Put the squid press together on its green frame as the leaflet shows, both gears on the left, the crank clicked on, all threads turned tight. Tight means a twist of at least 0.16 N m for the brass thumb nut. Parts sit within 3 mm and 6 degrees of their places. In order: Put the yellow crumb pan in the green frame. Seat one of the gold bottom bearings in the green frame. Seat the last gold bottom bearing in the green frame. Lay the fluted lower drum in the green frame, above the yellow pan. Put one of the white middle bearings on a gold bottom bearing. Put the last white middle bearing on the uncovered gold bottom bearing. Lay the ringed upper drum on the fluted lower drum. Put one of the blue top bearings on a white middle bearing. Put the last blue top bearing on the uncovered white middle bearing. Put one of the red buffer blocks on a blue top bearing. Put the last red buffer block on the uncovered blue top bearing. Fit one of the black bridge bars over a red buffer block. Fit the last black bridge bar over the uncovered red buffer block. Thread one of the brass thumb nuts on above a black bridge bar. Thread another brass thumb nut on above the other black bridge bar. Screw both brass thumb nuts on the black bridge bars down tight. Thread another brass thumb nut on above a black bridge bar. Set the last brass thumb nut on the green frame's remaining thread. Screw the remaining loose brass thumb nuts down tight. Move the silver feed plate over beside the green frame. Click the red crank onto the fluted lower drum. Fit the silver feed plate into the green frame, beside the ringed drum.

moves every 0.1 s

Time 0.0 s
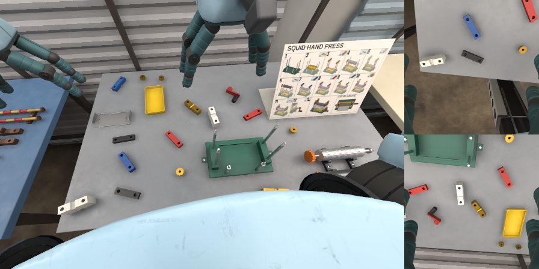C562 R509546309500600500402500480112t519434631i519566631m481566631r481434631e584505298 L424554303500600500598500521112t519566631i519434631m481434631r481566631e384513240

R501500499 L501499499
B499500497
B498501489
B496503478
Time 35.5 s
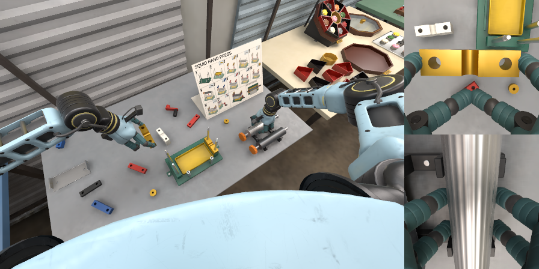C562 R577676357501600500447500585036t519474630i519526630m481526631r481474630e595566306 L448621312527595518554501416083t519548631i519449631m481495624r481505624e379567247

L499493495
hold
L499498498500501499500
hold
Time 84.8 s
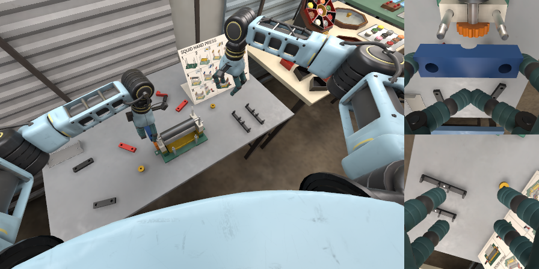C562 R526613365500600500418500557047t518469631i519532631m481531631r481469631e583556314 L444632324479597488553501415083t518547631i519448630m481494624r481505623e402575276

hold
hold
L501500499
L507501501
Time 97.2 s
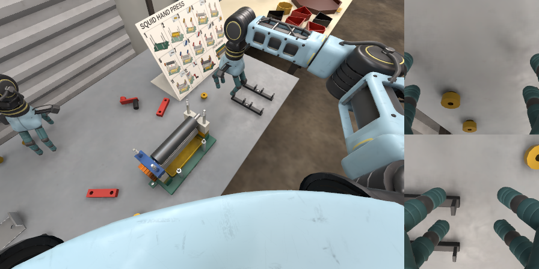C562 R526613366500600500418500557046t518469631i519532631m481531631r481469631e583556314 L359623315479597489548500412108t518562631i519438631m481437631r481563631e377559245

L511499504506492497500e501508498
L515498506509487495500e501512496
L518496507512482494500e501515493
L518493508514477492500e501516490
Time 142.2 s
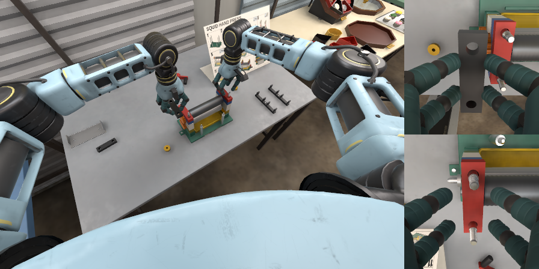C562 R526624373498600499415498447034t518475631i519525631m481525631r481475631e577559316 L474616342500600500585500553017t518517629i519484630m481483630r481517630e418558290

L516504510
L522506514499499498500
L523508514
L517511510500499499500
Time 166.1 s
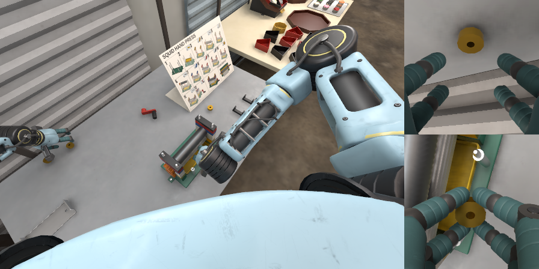C562 R505636300491591540589525463002t519491631i519509631m481509631r481491630e563551320 L345654326480590539412500453047t518531631i519468631m481468631r481532631e377567241

L499528506t500492499i500512498m500512498r500488498
L500523504t500500501i500499500m500499500r500501500
L500515502t500501500
Li500496501
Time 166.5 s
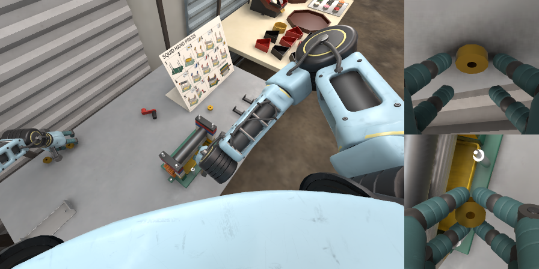C562 R505636300491591540589525463002t519491631i519509631m481509631r481491630e563551320 L344663327479590538413500451039t518528631i519473630m481473631r481527630e381572246

hold
Lt500495500i500504500m500504500r500496500
hold
hold
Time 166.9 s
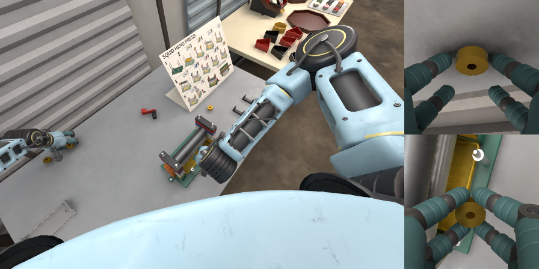C562 R504636300491591540589525463002t519491631i519509631m481509631r481491630e563551320 L344663327479590538413500451034t518525631i519475631m481475631r481525631e381573247

Lt500495500i500504500m500504500r500496500
Lt500495500i500504500m500504500r500496500
Li500504500
Lt500495500i500504500m500504500r500496500
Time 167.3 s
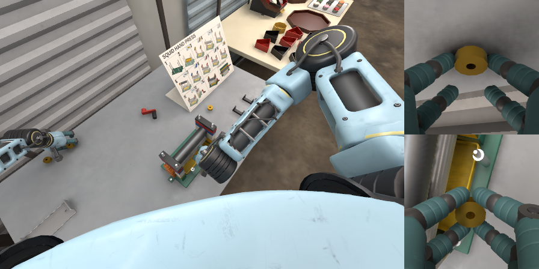C562 R504636300491591540589525463002t519491631i519509631m481509631r481491630e563551320 L344663327479590538413500451027t518521631i519478631m481479631r481521631e381573247

Lt501500500i500501500m500504500r500496500
Li500499500
Lm500504501r500496501
Lm500504501r500496501
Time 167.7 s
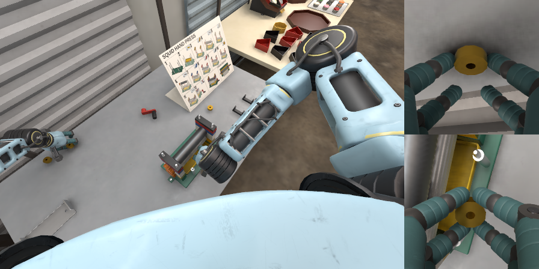C562 R504636300491591540589525463002t519491631i519509631m481509631r481491630e563551320 L344663328479590538413500451027t519521631i519477631m481483631r481517631e381573246

Lm500504500r500496500
Lm500505500r500495500
Lm500506500r500494500
hold
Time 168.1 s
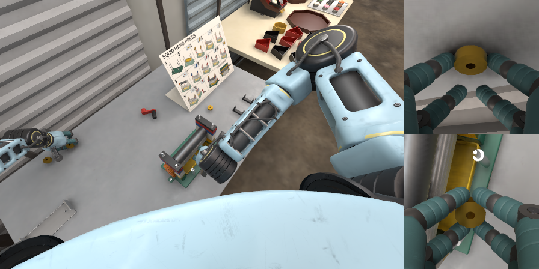C562 R504636300491591540589525463002t519491631i519509631m481509631r481491630e563551320 L344663328479590538413500451027t519521631i519477631m481489631r481511631e381573247

Lm500505500r500495500
Lm500505500r500495500
Lm500505500r500495500
Lt500491497i500514496m500513493r500487493
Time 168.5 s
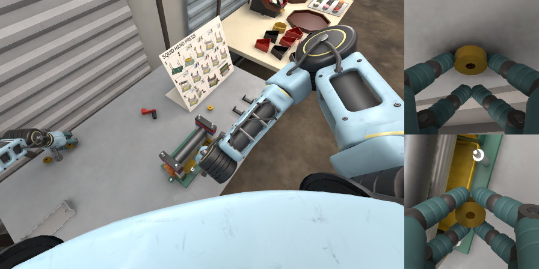C562 R504636300491591540589525463002t519491631i519509631m481509631r481491630e563551320 L344663328479590538413500451027t519521631i519477631m481493631r481507631e381573246

Lt500481492i500528488m500525483r500475483
Lt500474487i500538479m500534473r500467473
Lt500478490i500533483m500530478r500471478
Lt500478490i500535481m500531477r500469477
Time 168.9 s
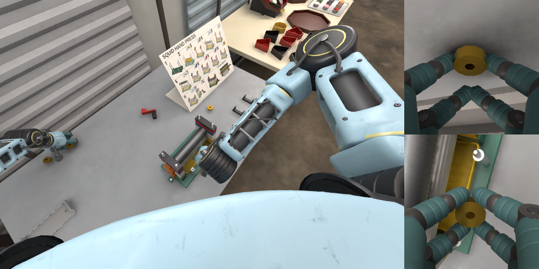C562 R505636300491591540589525463002t519491631i519509631m481509631r481491630e563551320 L344663327479590538413500451021t519517629i519480630m481495630r481505630e381573246

Lt500484494i500528487m500524484r500476484
Lt500490497i500519493m500516491r500484491
Lt500491498i500517494m500515492r500486492
hold
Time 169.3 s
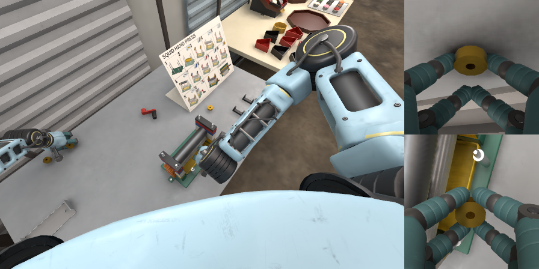C562 R505636300491591540589525463002t519491631i519509631m481509631r481491630e563551320 L344663327479590538413500451022t519519630i519480630m481495630r481505630e381573246

R503496503499500500500 L502493499r500485492
R507491510496500499500 L502482499500501501500t500487495i500521492m500519489r500481489
R510480519490500497500 L510466498498506501500t500489496i500517494m500515492r500485492
R513466527483499495500 L525451495495514501500
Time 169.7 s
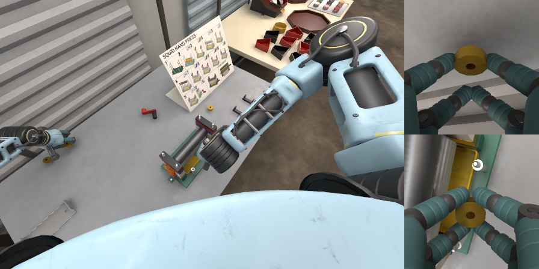C562 R507633304494594534590520461002t519491631i519509631m481509631r481491630e568548319 L346657327479591537411499454022t519519630i519480630m481495630r481505630e380570244

R511454534478499495500 L543443491492523501500t500488496i500519493m500517491r500483491
R509449539475498495500 L558443487489530501500t500485495i500523491m500520488r500479488
R505455539476498497500 L569448484488536501500t500483493i500527488m500524485r500476485
R503469536480499498500 L576454483488540500500t500481492i500530486m500527482r500473482
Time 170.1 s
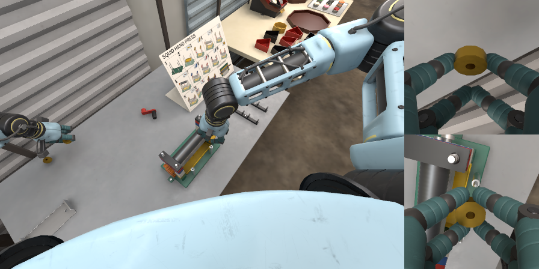C562 R509619316499600509591504460002t519491631i519509631m481509631r481491630e580536315 L363639323489594532401494485022t519518630i519480630m481495630r481505630e375561235

R502483528487499499500 L580460483488543499500t500479490i500533483m500530479r500470479
L582464483489546498500t500476489i500536480m500532476r500468476
R502497507 L584466482491548497500
L585468481492550496500t500477489
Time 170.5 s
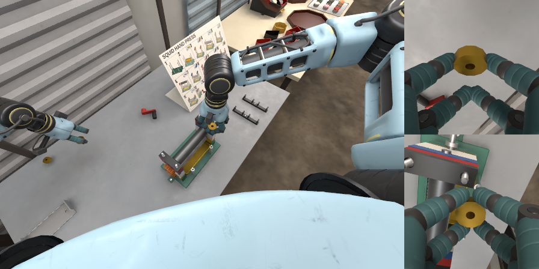C562 R510616321500600500592500460002t519491631i519509631m481509631r481491630e582536314 L390628318504597523406496535021t519518630i519480630m481495630r481505630e374557232

L586470481494550494500e501496513
L586472481495550493500
L587475481498550492500
L587477481500549491500
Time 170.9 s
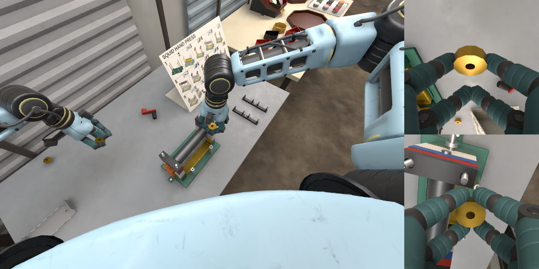C562 R510616321500600500592500460002t519491631i519509631m481509631r481491630e582536314 L417620312520597512439503579021t519518630i519480630m481495630r481505630e374556236

L588479481501547489500
L588481481502545489500
L589484481504542488500
L589489480505539488500
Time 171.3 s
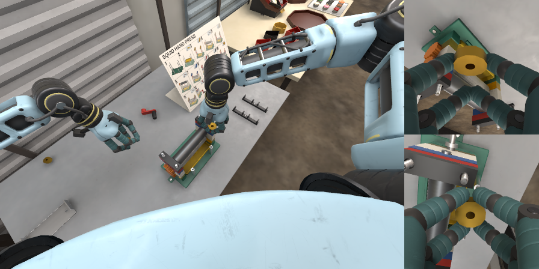C562 R510616321500600501592500460002t519491631i519509631m481509631r481491630e582536314 L446614306534594501483505599021t519518630i519480630m481495630r481505630e377559246

L583495481505533489500e519516541
L571501483504526491500e520514538
L553504487503518493500
L532503492
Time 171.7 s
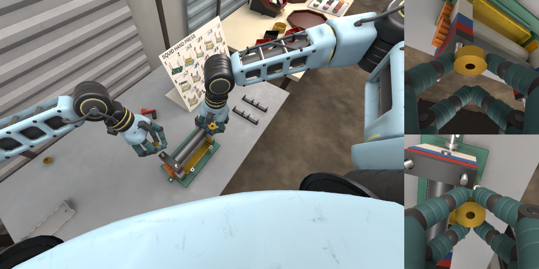C562 R510616321500600501592500460002t519491631i519509631m481509631r481491630e582536314 L465614302541591495510501599021t519518630i519480630m481495630r481505630e382564258

hold
hold
hold
hold
hold
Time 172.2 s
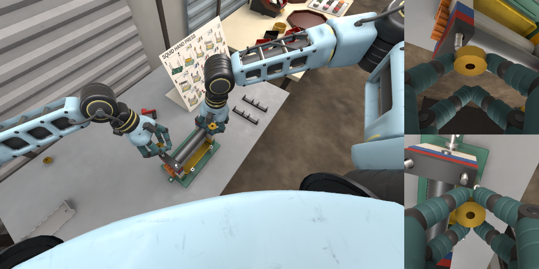C562 R510616321500600501592500460002t519491631i519509631m481509631r481491630e582536314 L469615301543590494514500599021t519518630i519480630m481495630r481505630e384565260

hold
L500500498
hold
hold
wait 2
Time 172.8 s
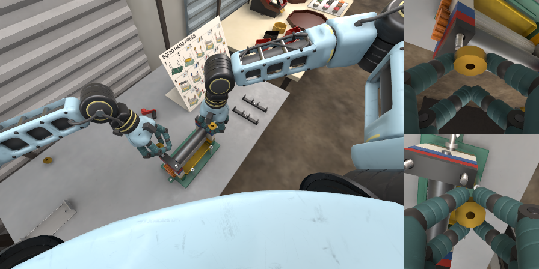C562 R510616321500600501592500460002t519491631i519509631m481509631r481491630e582536314 L469615301543590494514500599021t519518630i519480630m481495630r481505630e384565259

R502500508 L503501493500501501500
R502502516 L505504488
R503507518 L505508488
R502512513500500499500 L503512491500500501500
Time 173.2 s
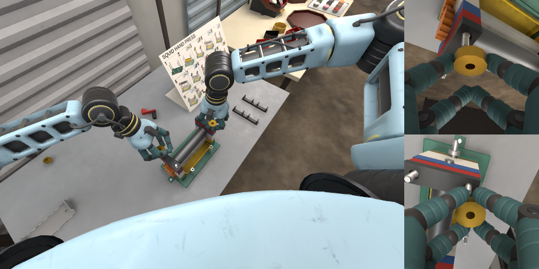C562 R510617325500600500592500460002t519491631i519509631m481509631r481491630e582537314 L470616298542590493515500599021t519518630i519480630m481495630r481505630e384565259

R501515506 L502514495
R501515502 L501514497
R501512500500500500500 L500512497
hold
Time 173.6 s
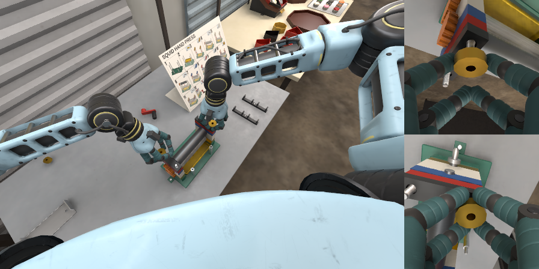C562 R510622327501600500592499460002t519490631i519509631m481509631r481490630e581540315 L470620298542591493514501599021t518518630i519480630m481495630r481505630e384567259

L500503499
hold
R500499498
hold
Lt500488496i500520492m500518490r500482490
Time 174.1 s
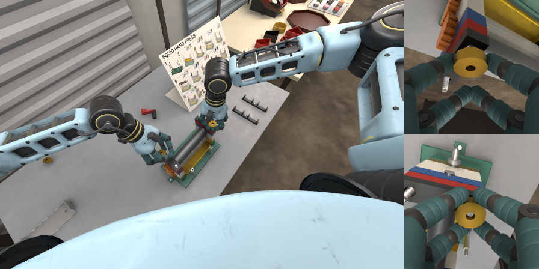C562 R510622327500600500592500460003t519490631i519509631m481509631r481490630e581540315 L470621297542591493514501599021t519518630i519480630m481495630r481505630e384567258

Lt500501500i500501500m500499500r500499500
Lt500502500i500498500m500498500r500502500
Lt500504500i500496500m500496500r500504500
Lt500511500i500490499m500485500r500516500
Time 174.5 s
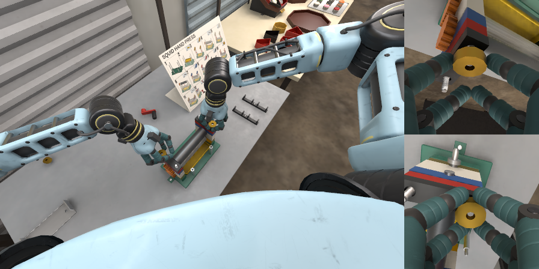C562 R510622327500600500592500460003t519490631i519509631m481509631r481490630e581540315 L470621297542591493514501599028t518521630i519476631m481492630r481508630e384567258

Lt500512501i500489500m500481501r500519501
Lt500506501i500494500r500517501
Lt500500501i500501500m500490500
L498495499r500505500
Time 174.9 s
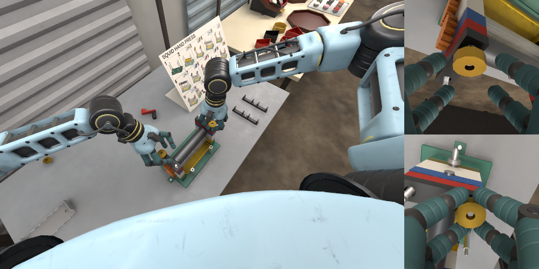C562 R510622327500600500592500460003t519490631i519509631m481509631r481490630e581540315 L470621297542591493514501599043t518529631i519470631m481474631r481526631e384567258

L494486500i500503500
L491479500498493502500t500499499m500502499r500498499
L490476500494481507500t500499500i500502500m500500501r500500499
L492480499488467512500t500497500i500503500m500503500r500496500
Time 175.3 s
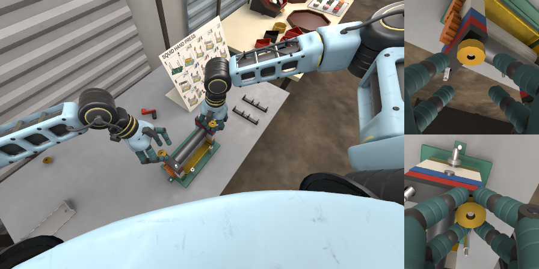C562 R510622327500600500592500460003t519490631i519509631m481509631r481490630e581540315 L468615298539592495503505600039t518527631i519472631m481474631r481526630e383565258

L495486499485453516500t500490498i500515497m500515496r500485496
L498493499484443518500t500497500i500504500m500505499r500496500
L500498499486438520500t500489497i500517495m500517495r500484495e514493526
L501501498488435520500t500502501i500497502m500495502r500505502
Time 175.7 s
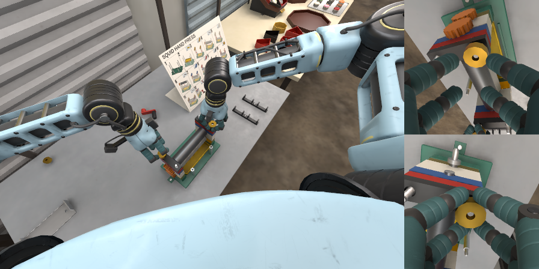C562 R510622327501600500592500460003t519490631i519509631m481509631r481490630e581540315 L466613298522598497442515580019t518518629i519484629m481485628r481515628e386562263

L502502498492434519500r500506502
L502503498495438517500
L502503498498447514500
L501502498499461511500i500498500
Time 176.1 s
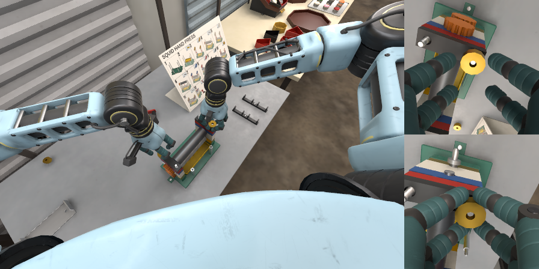C562 R510622327500600500592500460003t519490631i519509631m481509631r481490630e580540315 L466614298506600500406505532028t518523631i519478631m481478631r481522631e392562271

hold
L500501498500490503500
hold
L500500499
